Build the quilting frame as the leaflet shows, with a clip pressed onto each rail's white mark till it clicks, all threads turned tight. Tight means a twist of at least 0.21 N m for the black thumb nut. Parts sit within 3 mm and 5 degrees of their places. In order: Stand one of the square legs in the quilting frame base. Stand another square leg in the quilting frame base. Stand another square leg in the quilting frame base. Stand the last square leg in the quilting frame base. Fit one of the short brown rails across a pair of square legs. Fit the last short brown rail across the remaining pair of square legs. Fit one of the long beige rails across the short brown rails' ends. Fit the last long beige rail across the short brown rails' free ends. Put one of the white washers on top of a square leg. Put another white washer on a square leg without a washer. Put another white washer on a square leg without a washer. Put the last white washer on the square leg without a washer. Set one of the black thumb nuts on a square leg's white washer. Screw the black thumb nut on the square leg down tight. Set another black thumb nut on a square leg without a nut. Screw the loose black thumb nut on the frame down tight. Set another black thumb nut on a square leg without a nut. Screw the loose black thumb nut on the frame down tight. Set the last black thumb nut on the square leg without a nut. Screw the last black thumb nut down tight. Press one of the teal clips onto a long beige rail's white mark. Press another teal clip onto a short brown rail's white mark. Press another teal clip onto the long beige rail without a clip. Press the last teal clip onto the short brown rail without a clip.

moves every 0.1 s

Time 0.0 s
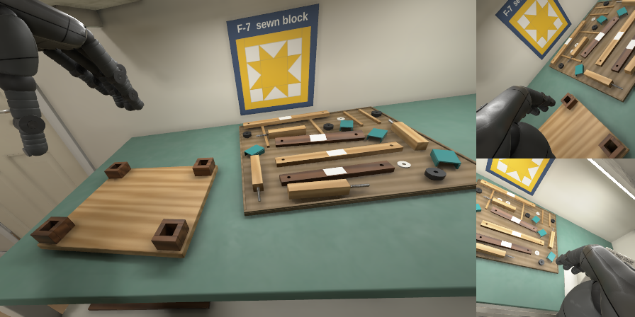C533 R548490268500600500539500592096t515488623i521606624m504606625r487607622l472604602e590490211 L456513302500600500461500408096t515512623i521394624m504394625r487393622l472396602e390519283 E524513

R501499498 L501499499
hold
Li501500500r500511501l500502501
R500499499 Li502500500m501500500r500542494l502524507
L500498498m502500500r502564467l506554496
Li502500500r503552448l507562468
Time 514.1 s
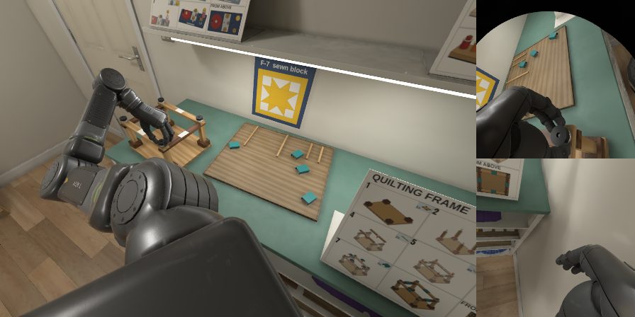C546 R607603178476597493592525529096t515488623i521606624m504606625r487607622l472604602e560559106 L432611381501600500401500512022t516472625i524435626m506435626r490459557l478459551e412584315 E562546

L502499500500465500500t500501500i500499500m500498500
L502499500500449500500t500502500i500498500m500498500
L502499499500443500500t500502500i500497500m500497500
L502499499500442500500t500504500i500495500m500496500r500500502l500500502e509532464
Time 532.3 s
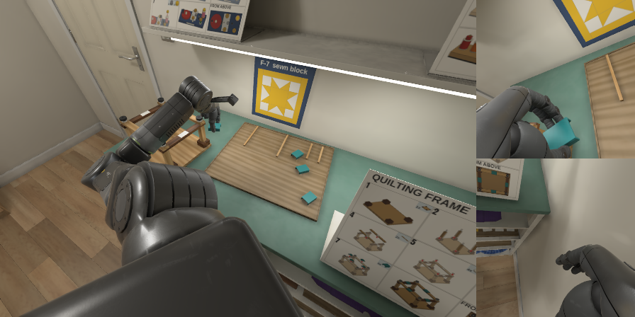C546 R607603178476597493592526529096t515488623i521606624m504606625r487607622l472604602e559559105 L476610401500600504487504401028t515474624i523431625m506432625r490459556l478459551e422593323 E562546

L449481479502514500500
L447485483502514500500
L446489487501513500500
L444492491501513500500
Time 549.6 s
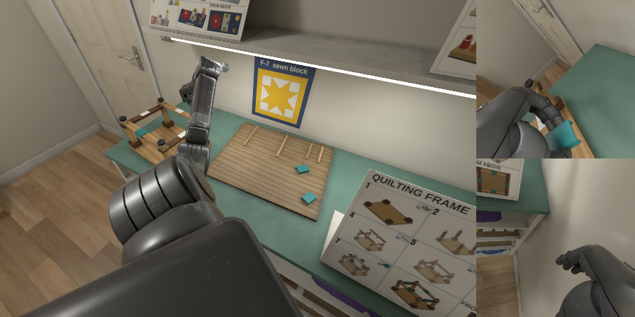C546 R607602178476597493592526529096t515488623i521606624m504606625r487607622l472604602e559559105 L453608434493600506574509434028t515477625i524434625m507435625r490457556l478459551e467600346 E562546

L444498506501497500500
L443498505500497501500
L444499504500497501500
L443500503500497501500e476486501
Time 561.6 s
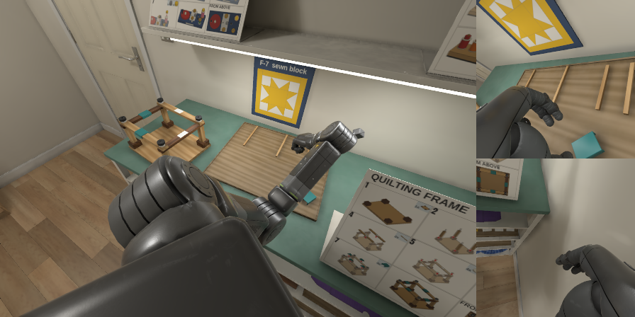C546 R606603178475597493592526529096t515488623i521606624m504606625r487607622l472604602e558559106 L564631380498600507529507405043t515483624i524425625m506424625r490460566l479461559e516619308 E562546

L506524499495502498500
hold
L499503500499500499500
L499499501
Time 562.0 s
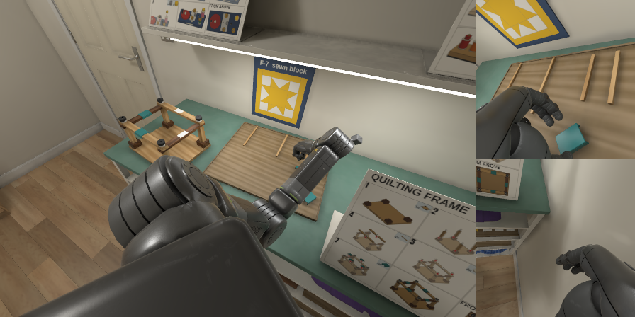C546 R606603178475597493592526529096t515488623i521606624m504606625r487607622l472604602e559559106 L566639378500600501527501404043t515483624i524425625m506424625r490460566l479461559e516620307 E562546

hold
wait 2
L499500502
L498501503
hold
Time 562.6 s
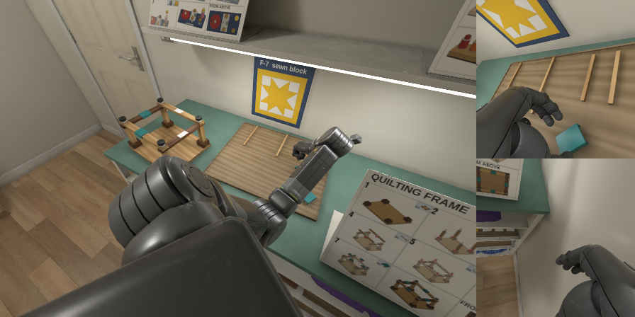C546 R606603178475597493592526529096t515488623i521606624m504606625r487607622l472604602e559559106 L566639379500600500527500404043t515483624i524425625m506424625r490460566l479461559e516620308 E562546

hold
hold
L499506501
L499513501500501500500
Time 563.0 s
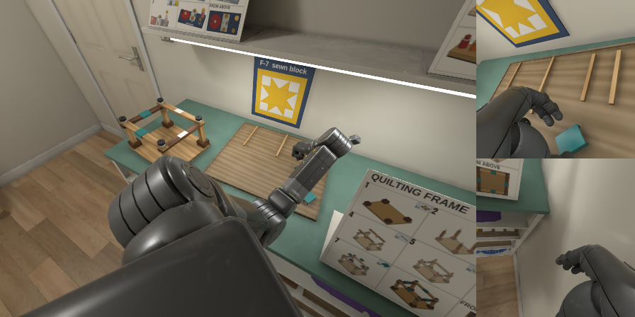C546 R606603178475597493592526529096t515488623i521606624m504606625r487607622l472604602e559559106 L566640379500600500527500404043t515483624i524425625m506424625r490460566l479461559e516620307 E562546

L499517501e491504502
L500515501e490503505
L500513501e491502505
L500510501e493502504
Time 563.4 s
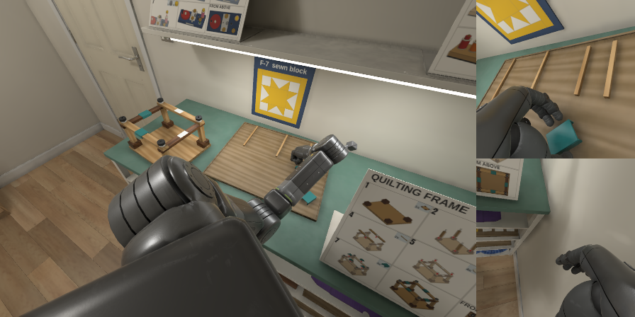C546 R606603178475597493592526529096t515488623i521606624m504606625r487607622l472604602e559559106 L566646379500600501526501404043t515483624i524425625m506424625r490460566l479461559e513621309 E562546

L499506500e496501503
hold
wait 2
Lt500497500i499503500m500503500
Lt500495500i499505500m500505500
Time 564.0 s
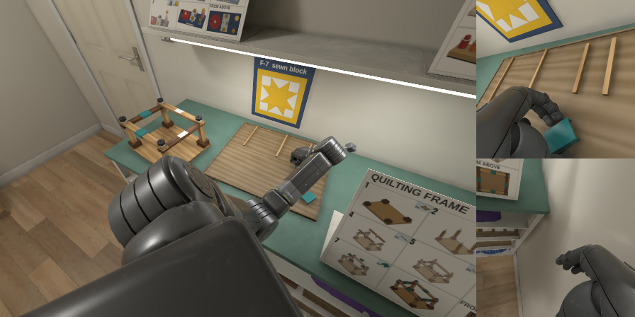C546 R606603178475597493592526529096t515488623i521606624m504606625r487607622l472604602e559559106 L566648379500600500526500404043t515482624i524425625m506424625r490460566l479461559e511622309 E562546

hold
L500500501t500496500i500505500m500505500
Lt500497500i500505500m500505500
Lt500497500m500505500
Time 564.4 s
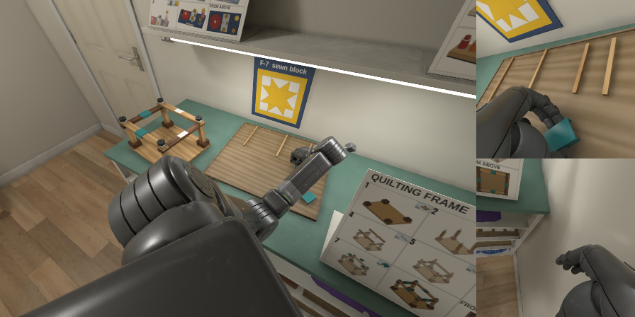C546 R606603178475597493592526529096t515488623i521606624m504606625r487607622l472604602e559559106 L566648379500600500526500404031t515477624i523431625m506431625r490460566l479461559e511621309 E562546

Lt500501500i501500500m500505500
Lt500496499i500501499m500501499
Lt500489498i499504499m500503498r500499498l500499498
Lt501483496i499507498m500505497r500500497l500500497
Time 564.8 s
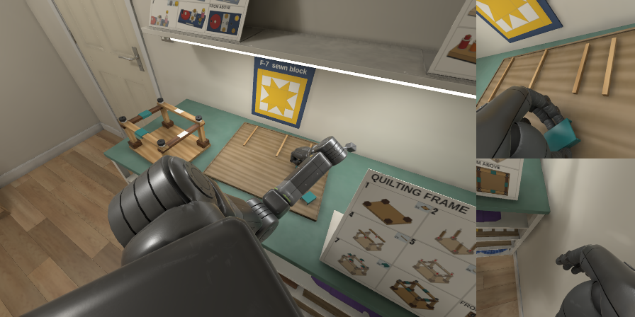C546 R606603178475597493592526529096t515488623i521606624m504606625r487607622l472604602e559559106 L566648379500600500526500404030t515477624i524432625m506432625r490460565l479461559e511621309 E562546

L499499501m500506498l501500497
L499492501i499508499m500508498r500500497l501500498
L499484501r500500497l501499498
L499474501503501501500i499508498l500500498
